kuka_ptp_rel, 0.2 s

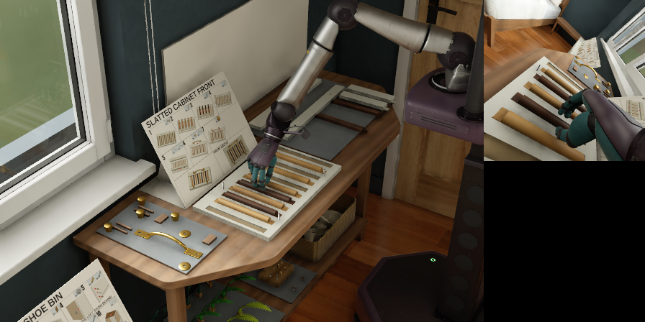R joints -23 74 15 78 -115 -22 56, 478 399 47, 2 2 -100, 2 100 3, 23, tips 14 28 124, 24 65 126, 6 67 125, -10 43 56, -22 42 51. Torso joints 796. Base. Camera -543 1997 1382, 47 -69 -55, -83 -56 -1

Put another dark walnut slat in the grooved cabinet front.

PTP_REL {A1 5.90, A2 -2.18, A3 1.49, A4 5.32, A5 0.31, A6 -0.24, A7 -5.39}
GRIP(23.3)
SET_thumb({thumb_x 0.9, thumb_y -0.5, thumb_z 0.0})
SET_index({index_x 0.0, index_y 0.0, index_z -1.0})
SET_middle({middle_x 0.0, middle_y -1.0, middle_z -0.7})
SET_ring({ring_x 0.2, ring_y -1.3, ring_z 3.6})
SET_little({little_x 0.6, little_y -3.0, little_z 4.0})
